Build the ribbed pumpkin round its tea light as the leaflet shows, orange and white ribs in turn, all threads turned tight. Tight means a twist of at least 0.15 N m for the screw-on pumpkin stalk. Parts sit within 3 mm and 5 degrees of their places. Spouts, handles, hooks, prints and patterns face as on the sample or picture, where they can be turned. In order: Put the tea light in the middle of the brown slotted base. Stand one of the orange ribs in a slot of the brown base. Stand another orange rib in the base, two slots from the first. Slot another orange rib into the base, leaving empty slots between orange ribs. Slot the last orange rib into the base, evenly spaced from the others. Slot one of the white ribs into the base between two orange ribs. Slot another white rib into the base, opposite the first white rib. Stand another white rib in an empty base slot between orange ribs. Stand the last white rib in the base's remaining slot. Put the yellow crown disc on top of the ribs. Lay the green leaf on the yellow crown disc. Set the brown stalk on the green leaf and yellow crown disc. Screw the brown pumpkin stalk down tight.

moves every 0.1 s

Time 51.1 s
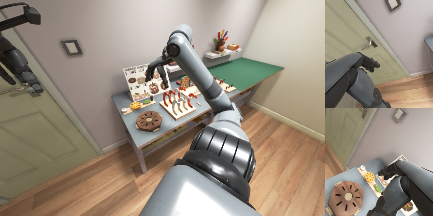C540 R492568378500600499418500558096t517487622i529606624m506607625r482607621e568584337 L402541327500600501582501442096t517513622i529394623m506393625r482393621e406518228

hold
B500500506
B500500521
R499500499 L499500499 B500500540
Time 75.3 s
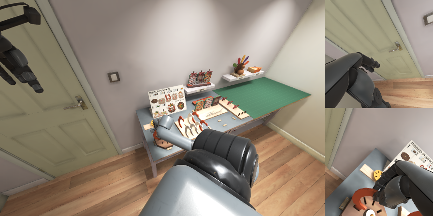C540 R489665381499600504458496590000t516539623i524555624m506554625r486543556e570616300 L402541327500600501582501442096t517513622i529394623m506393625r482393621e406518228

R501513500
R501515500
R502517499
R503519499
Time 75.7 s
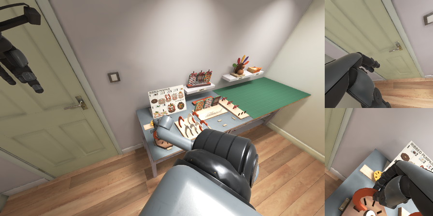C540 R489665381498600505457494590000t516539623i524555624m506554625r486543556e570617300 L402541327500600501582501442096t517513622i529394623m506393625r482393621e406518229

R503521500
R504523500
R504526500
R500503504499500500500
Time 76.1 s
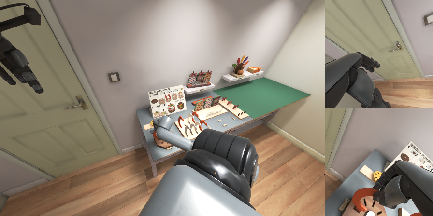C540 R488666382498600506457493590000t516540623i524556624m506554624r486543556e569617301 L402541327500600501582501442096t517513622i529394623m506393625r482393621e406518229

hold
hold
L500500502
hold
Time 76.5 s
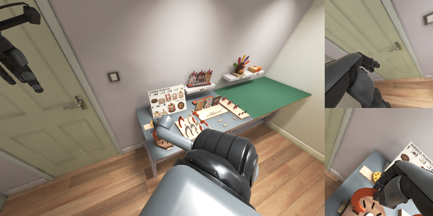C540 R488665381498600506457494590000t516540623i524556624m506555625r486543556e570616299 L402541327500600500582500442096t517513622i529394623m506393625r482393621e406518227

hold
R503509498
R503513498
R502515497
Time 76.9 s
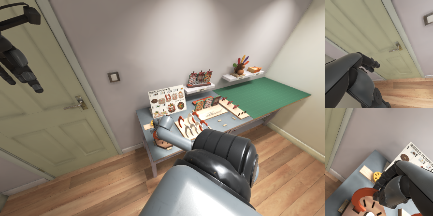C540 R488665381497600507457493590000t516540623i524556624m506555625r486543556e570617299 L402541327500600501582501442096t517513622i529394623m506393625r482393621e406518228

R501517497
R505518500
R509519503
R507520502
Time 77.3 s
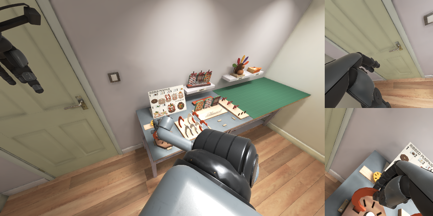C540 R489665382497600507457492590000t516540623i524556624m506555625r486543556e570617300 L402541327500600501582501442096t517513622i529394623m506393625r482393621e406518229

R504521500
hold
hold
hold
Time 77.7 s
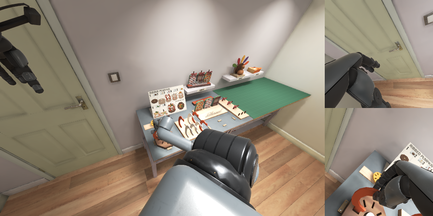C540 R489665382497600508457492590000t516540623i524556624m506555625r486543556e570617300 L402541327500600501582501442096t517513622i529394623m506393625r482393621e406518229

R504521500
hold
R506517499
R507515498
R505516499
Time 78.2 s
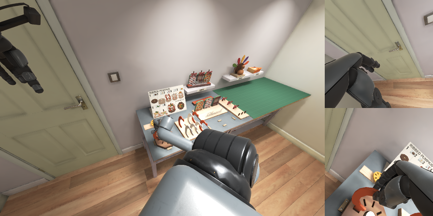C540 R489665381497600507457492590000t516540623i524556624m506555625r486543556e570617299 L402541327500600501582501442096t517513622i529394623m506393625r482393621e406518229

R503518499
R507519501
R511520502
R509522502
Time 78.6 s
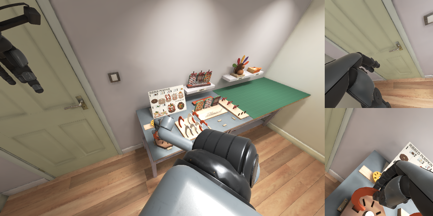C540 R490665382496600508457491590000t516540623i524556624m506555625r486543556e571616299 L402541327500600501582501442096t517513622i529394623m506393625r482393621e406518229

R505523500
R504523499
hold
hold
hold
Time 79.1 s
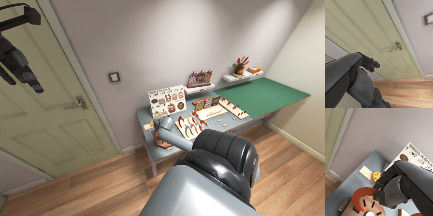C540 R489665382496600508457491590000t517540623i524556624m506555625r486543556e570617299 L402541327500600501582501442096t517513622i529394623m506393625r482393621e406518229

R506519500
R506516501
R506511501
R505506501
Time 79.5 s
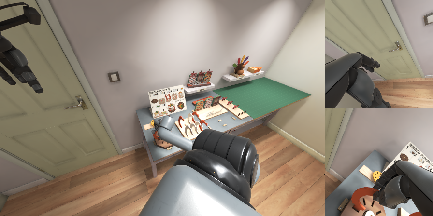C540 R490665381497600507457493590000t516540623i524556624m506555625r486543556e571616298 L402541327500600501582501442096t517513622i529394623m506393625r482393621e406518228

R504503500
R503499500
R502498500
R500497500
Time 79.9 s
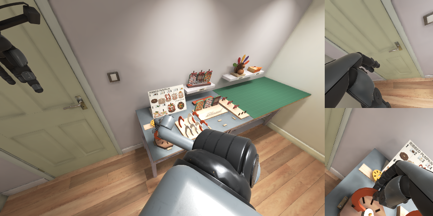C540 R491664380498600505457495590000t516540623i524556624m506555625r486543556e571616297 L402541327500600501582500442096t517513622i529394623m506393625r482393621e406518227

hold
hold
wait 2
R500499500
R500498500
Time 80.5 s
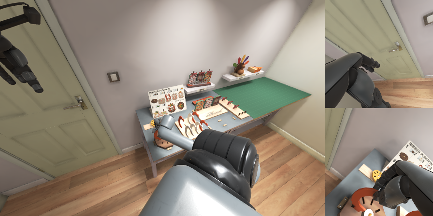C540 R491664380498600505457495590000t516540623i524556624m506555625r486543556e571616297 L402541327500600501582501442096t517513622i529394623m506393625r482393621e406518227

R500497500
hold
R500499500
hold
hold
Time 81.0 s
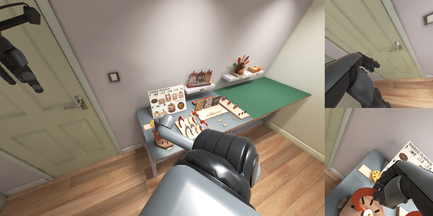C540 R491663380498600505457495590000t516540623i524556624m506555625r486543556e572615298 L402541327500600501582501442096t517513622i529394623m506393625r482393621e406518228

R500500499501500500500
R499501498502499500500
R498503498502498501500
R498504498502497501500
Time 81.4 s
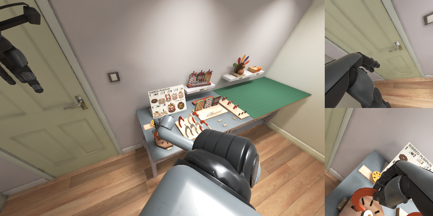C540 R490663380497600507456492590000t516540623i524556624m506555625r486543556e572616297 L402541327500600501582501442096t517513622i529394623m506393625r482393621e406518228

R498504498
R499505499
R500505500
R500505500
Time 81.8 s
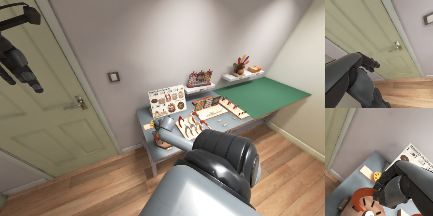C540 R490665380497600508455491589000t516540623i524556624m506555625r486543556e572616296 L402541327500600501582501442096t517513622i529394623m506393625r482393621e406518227

R500506499
R501508499500500500500
R501509500
R502512501
